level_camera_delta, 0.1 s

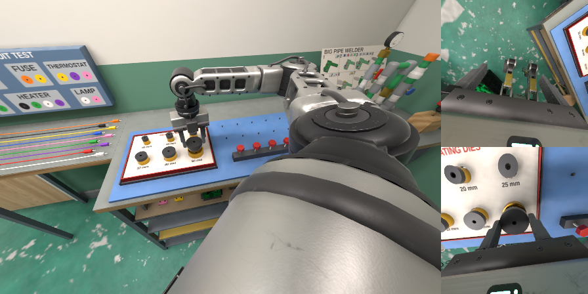R -95 364 381, 0 100 0, 95 0 32, 57. L -338 155 2, 0 100 0, 60 0 80, 110. Base. Head -53 46. Camera 1212, 0 72 70, 100 0 0

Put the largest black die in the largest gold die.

R500503500500500500490 L500500500 B500500500 E500500
